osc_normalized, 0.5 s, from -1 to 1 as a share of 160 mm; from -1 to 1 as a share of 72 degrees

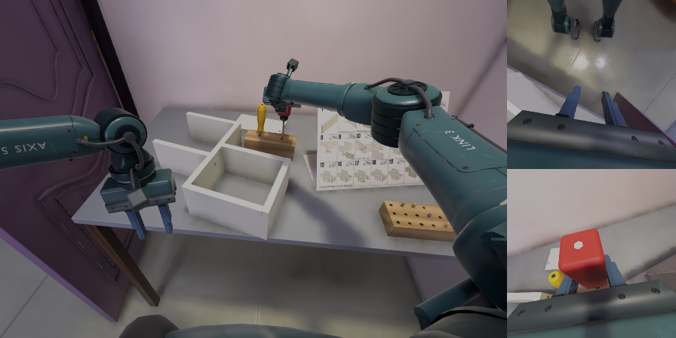R 751 -405 216, 67 -49 -56, -58 -82 2, 42. L 430 49 177, -19 3 -98, 15 99 0, 40. Base. Head -22 42. Camera 107 -31 580, 69 -28 -67, -37 -93 0

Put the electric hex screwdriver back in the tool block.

[-0.011, 0.012, 0.001, 0.000, 0.000, 0.000, 0.42, 0.000, 0.000, 0.000, 0.000, 0.000, 0.000, 0.28, 0.000, 0.000, 0.000, 0.000, 0.000]
